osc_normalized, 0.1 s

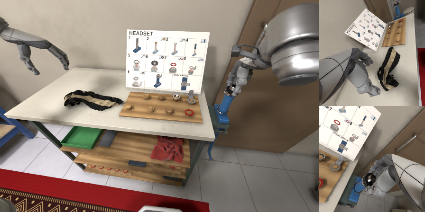R 544 -237 132, 0 0 -100, 98 -21 0, 39, tips 14 22 134, 26 76 135, 7 77 136, -11 46 60. L 554 481 177, 0 0 -100, -64 77 0, 81, tips 11 -2 134, 25 -100 136, 7 -100 135, -11 -100 131. Base. Head 5 42. Camera 137 8 390, 74 7 -67, 9 -100 0

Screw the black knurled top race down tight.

[0.000, 0.000, 0.000, 0.000, 0.000, 0.000, 0.51, -0.009, -0.084, 0.022, 0.006, 0.044, 0.009, -0.003, 0.044, 0.016, 0.000, 0.000, 0.000, 0.000, 0.000, 0.000, 0.000, 0.000, 0.000, -0.57, 0.000, 0.000, 0.000, 0.000, 0.000, 0.000, 0.000, 0.000, 0.000, 0.000, 0.000, 0.000, 0.000, 0.000, 0.000, 0.000, 0.000]
